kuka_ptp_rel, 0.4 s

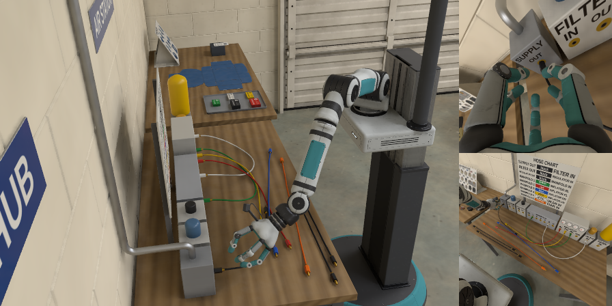R joints -49 67 71 70 -31 141, 687 542 113, 83 21 -52, -54 2 -84, 46, tips 0 -30 146, 29 -9 147, 19 26 147, -18 25 147, -29 -9 147. Torso joints 774. Base. Camera 804 1659 1118, -9 -87 -49, -99 13 -5

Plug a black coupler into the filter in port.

PTP_REL {A1 3.23, A2 -11.10, A3 14.79, A4 -15.21, A5 9.78, A6 -19.31}
GRIP(44.2)
SET_middle({middle_x -1.1, middle_y -1.8, middle_z -0.1})
SET_ring({ring_x 1.1, ring_y -0.6, ring_z -0.1})
